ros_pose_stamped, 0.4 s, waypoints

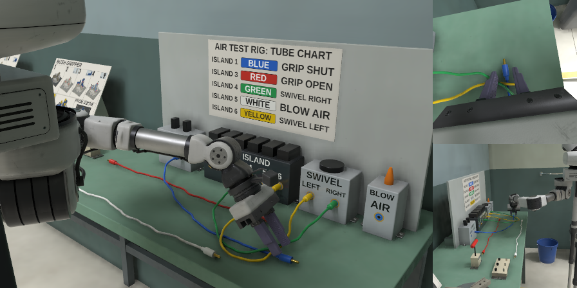R 655 -146 36, 12 -60 -79, -98 -19 -1, 32. Base. Camera 16 -583 521, 68 66 -33, 69 -72 -1
pose: {position: {x: 0.6546, y: -0.1465, z: 0.0359}, orientation: {x: 0.730, y: -0.602, z: 0.252, w: 0.203}}
gripper: {position: 0.0323}
base: {forward: 0.0000, left: 0.0000, turn_left: 0.000}

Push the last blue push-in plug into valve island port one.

pose: {position: {x: 0.6548, y: -0.1491, z: 0.0322}, orientation: {x: 0.725, y: -0.608, z: 0.251, w: 0.205}}
